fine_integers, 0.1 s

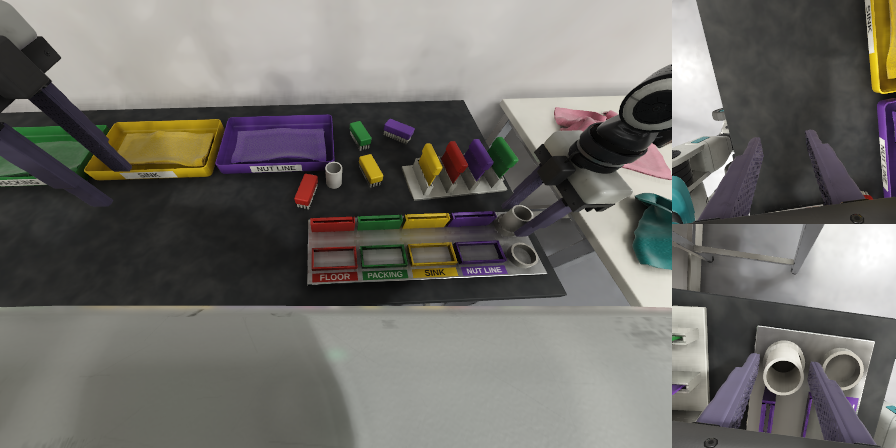R 394 -378 50, 0 0 -100, -100 -3 0, 56. L 347 311 222, 0 0 -100, 100 1 0, 50. Base. Head 0 60. Camera 137 0 465, 50 0 -87, 0 -100 0
39352,-37801,5016,22559,-21833,-24,5621,34705,31077,22163,22055,22371,57,4972,0,0,0,4,10454

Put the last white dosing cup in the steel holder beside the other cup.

39352,-37801,6316,22558,-21834,-25,5680,34728,31089,22143,22056,22372,56,4972,-2,0,4,-1,10452
